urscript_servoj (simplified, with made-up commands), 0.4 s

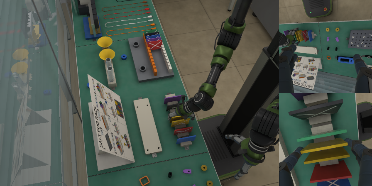R joints -46 0 74 -44 -64 -109, 393 -18 58, -2 -17 -99, -98 20 -2, 103, tips 0 -60 145, 12 51 147, -12 69 147. L joints 24 -8 139 -16 -107 -132, 367 340 371, 11 -26 -96, 24 94 -23, 126, tips 0 75 145, 12 -74 147, -12 -74 147. Torso joints 842. Base. Camera 807 560 1299, -17 -54 -83, -95 30 0
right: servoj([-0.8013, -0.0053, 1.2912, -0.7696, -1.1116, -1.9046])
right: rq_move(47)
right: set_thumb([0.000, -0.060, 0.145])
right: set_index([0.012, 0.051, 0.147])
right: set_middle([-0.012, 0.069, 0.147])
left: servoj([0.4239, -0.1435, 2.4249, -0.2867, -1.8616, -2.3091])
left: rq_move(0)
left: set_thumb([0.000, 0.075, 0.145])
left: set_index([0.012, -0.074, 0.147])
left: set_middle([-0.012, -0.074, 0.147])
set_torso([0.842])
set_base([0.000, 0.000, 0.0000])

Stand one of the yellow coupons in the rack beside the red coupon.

right: servoj([-0.8012, -0.0192, 1.3424, -0.7575, -1.1383, -1.9332])
right: rq_move(80)
right: set_thumb([0.000, -0.040, 0.147])
right: set_index([0.012, 0.028, 0.146])
set_base([0.000, 0.000, -0.0001])
